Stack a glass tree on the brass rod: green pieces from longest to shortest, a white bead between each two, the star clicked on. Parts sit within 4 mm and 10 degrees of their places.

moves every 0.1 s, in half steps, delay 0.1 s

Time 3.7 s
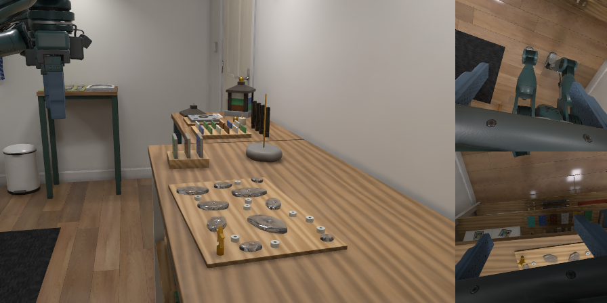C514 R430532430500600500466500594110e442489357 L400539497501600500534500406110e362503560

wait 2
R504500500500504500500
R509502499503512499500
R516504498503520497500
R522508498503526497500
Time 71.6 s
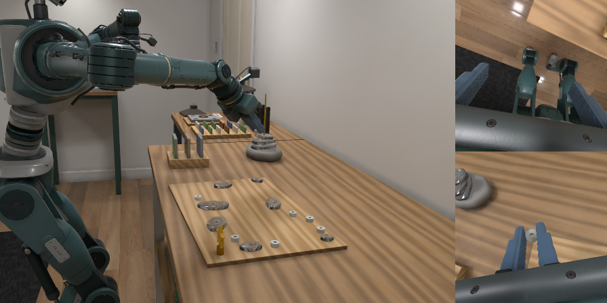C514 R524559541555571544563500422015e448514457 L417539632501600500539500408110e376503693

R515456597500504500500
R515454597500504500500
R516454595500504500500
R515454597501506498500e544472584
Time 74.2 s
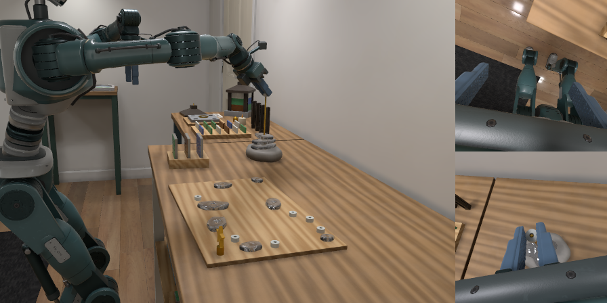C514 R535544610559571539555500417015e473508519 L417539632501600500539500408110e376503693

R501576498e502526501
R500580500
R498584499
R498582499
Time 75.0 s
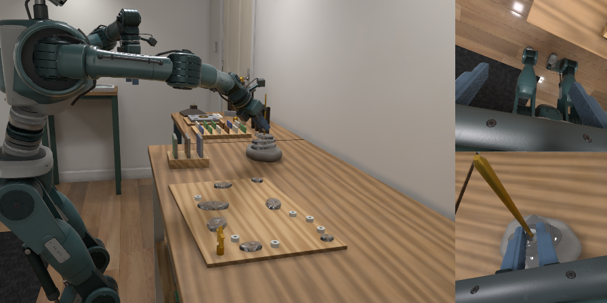C514 R535574610559571539555500417015e473521521 L417539632501600500539500408110e376503693

R500508500
hold
hold
hold
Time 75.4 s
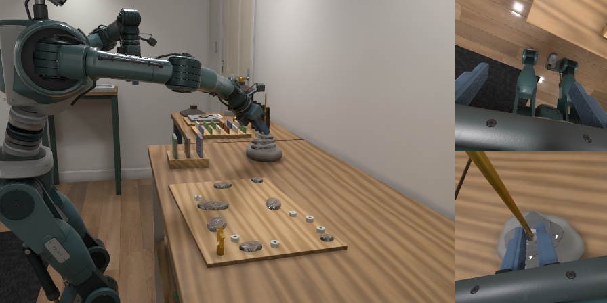C514 R535577610559570539555500417015e473523521 L417539632501600500539500408110e376503693

R501502498499500502511
hold
hold
hold
R498496499
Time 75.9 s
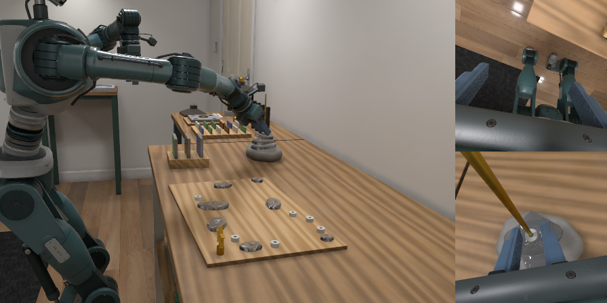C514 R535577610559571539555500417026e473523521 L417539632501600500539500408110e376503693

R493488497
R482478486
R465476469500498500500
R457482446500492500540
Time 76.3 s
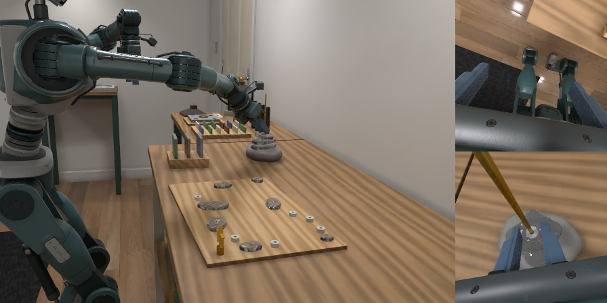C514 R533575608559571539555500417026e474521518 L417539632501600500539500408110e376503693

R458494421500482500540e494484401
R465506404500476500540e483486381
R467512399502472501540e473492379
R469514399502470501539e465496389
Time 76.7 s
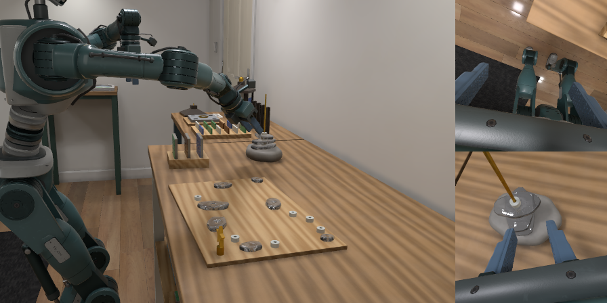C514 R525573593555571545564499423046e472518498 L417539632501600500539500408110e376503693

R472514398499472502500e458490395
R472514396499472502500e453488406
R470516398500472500500e444494407
R472512398500470500500
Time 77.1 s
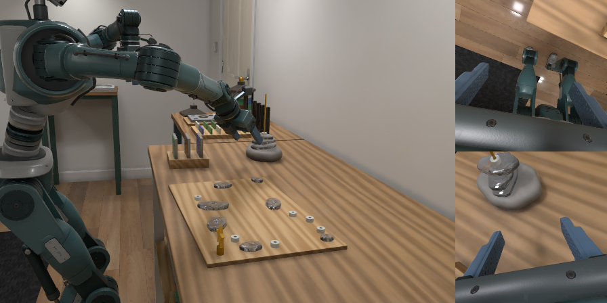C514 R518576571543571555579500438082e463517476 L417539632501600500539500408110e376503693

R470516396500470500500
R472514398500472500500
R470514398500472500500
R470514398500470500500
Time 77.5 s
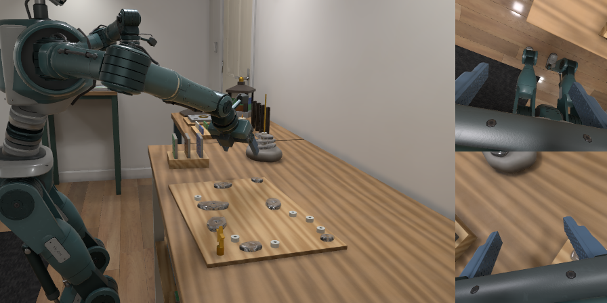C514 R512579549531571563590500456085e450517459 L417539632501600500539500408110e376503693

R470514398500470500500
R468512397500470500500
R470512398500470500500
R469514395500470500500
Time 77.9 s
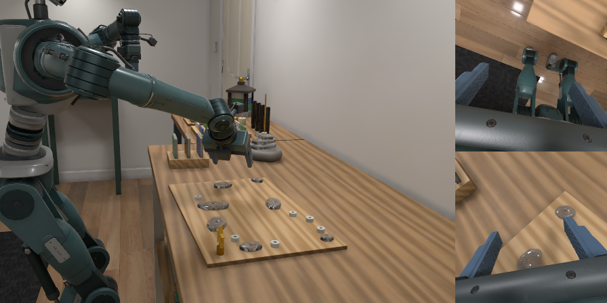C514 R505582527517571569597500476085e438518449 L417539632501600500539500408110e376503693

R470514398500470500500
R472516403500474500500
R474518414500480500500
R478520427498486499500
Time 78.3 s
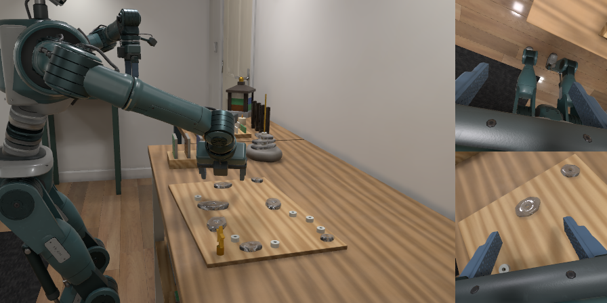C514 R499585505503570571600500496085e431517446 L417539632501600500539500408110e376503693

R481524434498492499500
R486522449499496502500
R490516466499498502500
R495510481
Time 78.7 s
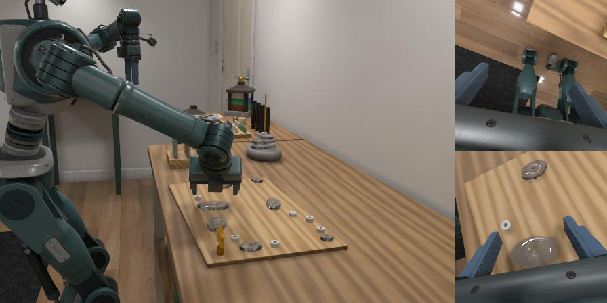C514 R495589491498571571600500503085e429517445 L417539632501600500539500408110e376503693

hold
hold
hold
R500492500
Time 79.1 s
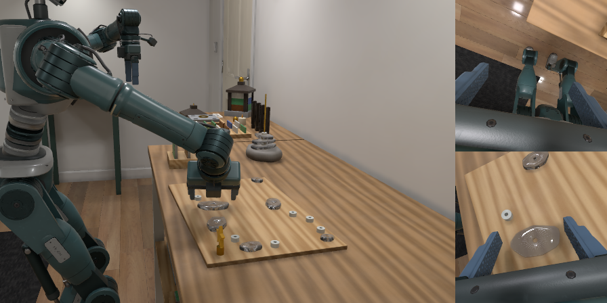C514 R494590488497571571600500504085e429517445 L417539632501600500539500408110e376503693

R500480500
R500460500
R501444498
R501432486
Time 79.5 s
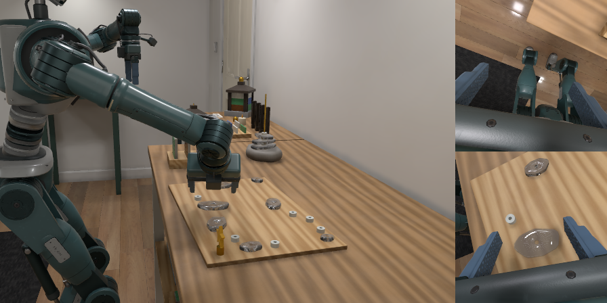C514 R494582488497571571600500504085e426515443 L417539632501600500539500408110e376503693

R503430471e478498489
R503440460e484500491
R503456456e491500494
R501474464e497498497
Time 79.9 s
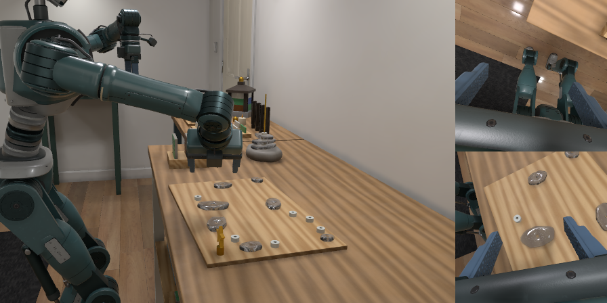C514 R494571481497571570600500504085e423515442 L417539632501600500539500408110e376503693

R501486477e499500497
R500494489e501500498
Re501500498
hold
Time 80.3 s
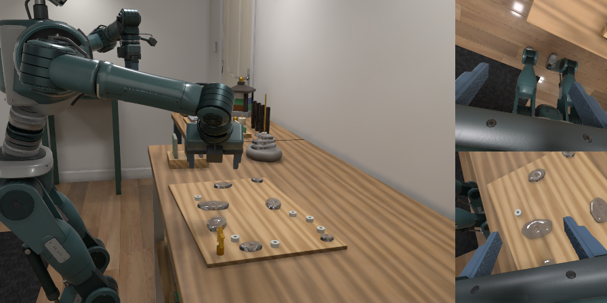C514 R494568477497571571600500504085e422515442 L417539632501600500539500408110e376503693

R502500501
hold
R500500500500500500497
R499508504500498500500
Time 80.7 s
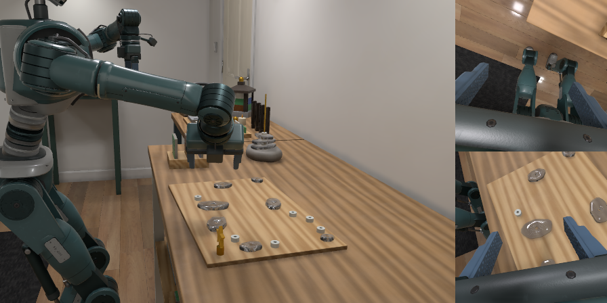C514 R494568477497571571600500504085e422515442 L417539632501600500539500408110e376503693

R500518506500496500500
R499536513500494500500
R500554517500492500500
R497564523500490500500
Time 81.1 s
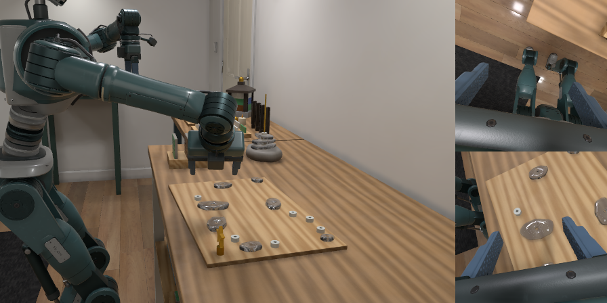C514 R494573479495571570600500507082e424515442 L417539632501600500539500408110e376503693

R498568527500490500500
R498560532500492500500
R498548532
R499532525500498500500
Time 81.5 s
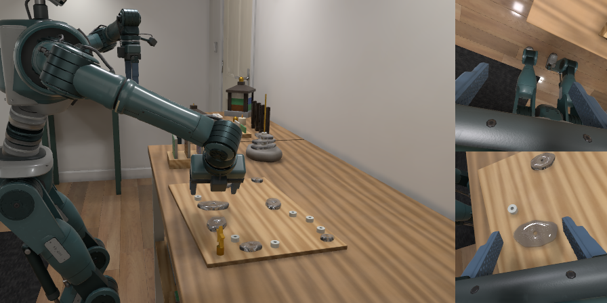C514 R494587485490571570599500514082e430517445 L417539632501600500539500408110e376503693

R500520517
R499508508
R499502504
hold
